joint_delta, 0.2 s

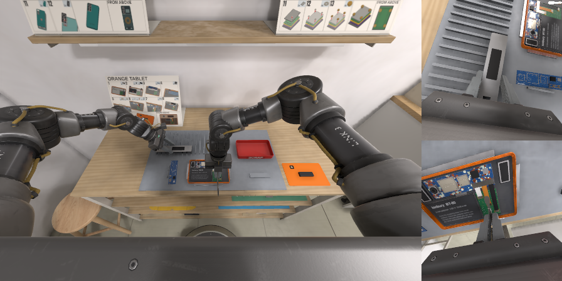R joints 87 1 -116 96 -63 6 3, 406 -31 48, -20 0 -98, 1 -100 0, 5. L joints 80 38 -112 80 -36 20 -134, 569 217 37, 2 -55 -84, -100 0 -3, 39. Torso joints 781. Base. Head 0 52. Camera 126 1 670, 61 0 -79, 0 -100 0

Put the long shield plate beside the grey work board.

R499498500495499505497495 L489496497482508505490496 B500500500
